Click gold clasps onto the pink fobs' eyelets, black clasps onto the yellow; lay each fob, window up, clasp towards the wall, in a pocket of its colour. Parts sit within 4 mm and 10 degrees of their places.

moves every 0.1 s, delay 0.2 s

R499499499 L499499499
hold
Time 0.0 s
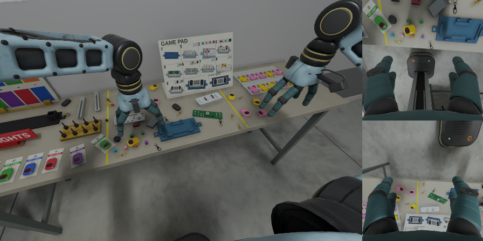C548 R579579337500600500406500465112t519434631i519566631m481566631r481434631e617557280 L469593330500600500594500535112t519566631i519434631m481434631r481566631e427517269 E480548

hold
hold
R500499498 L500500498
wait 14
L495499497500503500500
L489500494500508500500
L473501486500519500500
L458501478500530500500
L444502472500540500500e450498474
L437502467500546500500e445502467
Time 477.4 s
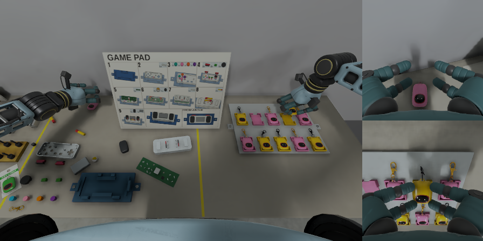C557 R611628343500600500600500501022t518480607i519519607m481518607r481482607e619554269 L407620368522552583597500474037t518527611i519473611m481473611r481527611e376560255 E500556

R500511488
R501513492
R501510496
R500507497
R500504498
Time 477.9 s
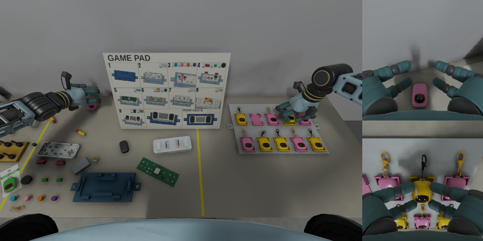C557 R611633339500600500600500501022t518480607i519519607m481518607r481482607e620555266 L407621368522552583597500474037t518527611i519473611m481473611r481527611e376560255 E500556

hold
hold
hold
hold
hold
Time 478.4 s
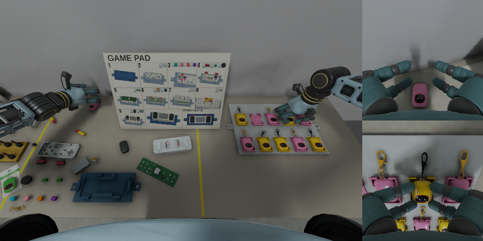C557 R611635339500600500600500501022t518480607i519519607m481518607r481482607e621556266 L407620368522552583597500474037t518527611i519473611m481473611r481527611e376560255 E500556

R499499499t500507496i500488491m500491495r500510494
R499498499t500502499i500496498m500497499r500503499
Rt500499500i500501500m500501500r500499500
R500497499t500497500i500503500m500504500r500496500
R500497499t500496502i500504502m500506501r500495501
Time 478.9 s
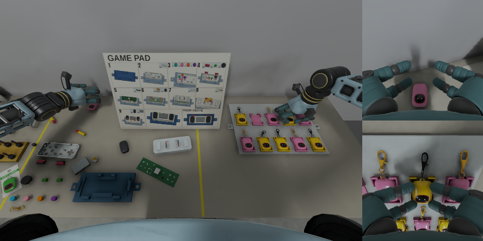C557 R611635339500600500600500501023t518480607i519519607m481518607r481482608e621556266 L407620368522552583597500474037t518527611i519473611m481473611r481527611e376560255 E500556

R500494499t500496502i500505502m500506502r500494502
R500485499t500497502i500504502
R498475498t500498501i500503502m500503502r500497502
R489468495500497500500
R476466491500493499500t500504499i500495500m500495500r500505500
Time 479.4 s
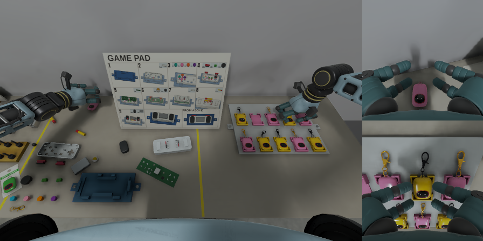C557 R611630339500600500600500501033t518475610i519524609m481524609r481476609e621555265 L407620368522552583597500474037t518527611i519473611m481473611r481527611e376560255 E500556

R457472484500487499500i500495499m500495499r500504499
R441482478499482498500t500504499r500504499
R430491474499479498500t500505500i500495500m500495500r500505500e498495507
R425497472498478498500t500505500m500496500
R423499471498477498500t500503499i500495498m500495498r500505498
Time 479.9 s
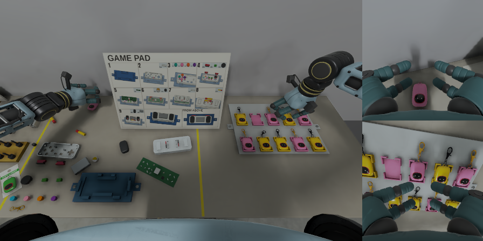C556 R595620333502600501599498517025t518479609i519521609m481520609r481479609e622553263 L407620368522552583597500474037t518527611i519473611m481473611r481527611e376560255 E500556

R422500470498477498500t500501500i500499500m500499500r500501500
R422500470498477498500t500504498i500493496m500493496r500507496
R422500470498477498500t500500501i500500501m500500501r500500501e474499540
R422500471497477498500t500500501
R422500471497477498500
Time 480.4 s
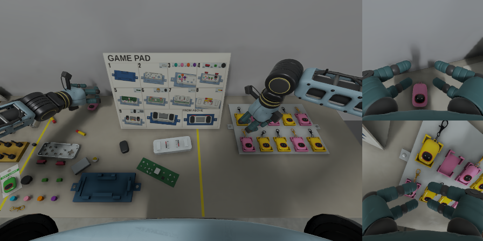C556 R563620322507600500587494548014t518484608i519515607m481514607r481485608e618552271 L407621368522552583597500474037t518527611i519473611m481473611r481527611e376560255 E500556

R422501470497477499500
R422501470497477499500
R422500470497477499500e436503542
R422500470497477499500e430503537
R422500470497477498500e424503531
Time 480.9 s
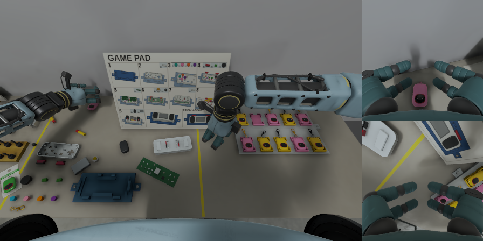C557 R527620309511599499564494577016t518483609i519516609m481516609r481484609e595553294 L407620368522552583597500474037t518527611i519473611m481473611r481527611e376560255 E500556

R422500470497477499500e420504523
R423500470496477499500
R423500470496477499500
R424500470496478499500
R428500471496479499500
